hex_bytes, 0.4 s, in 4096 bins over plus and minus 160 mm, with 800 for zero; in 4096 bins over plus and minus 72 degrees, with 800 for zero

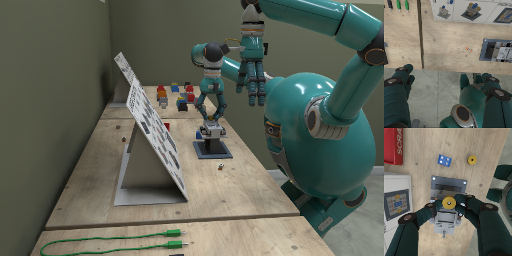R 79 321 1104, 0 100 1, 95 0 31, 22, tips 0 -18 145, 12 20 146, -12 20 146. L 152 169 798, 0 100 0, -14 0 99, 126, tips 0 75 145, 12 -74 147, -12 -74 147. Base. Camera 443, 1 32 95, 100 -3 0

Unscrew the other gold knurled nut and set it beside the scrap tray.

81C8057FD80A800D94D418007F47F8800800800800800800800800800800800800000800800800800800800800800800800800800
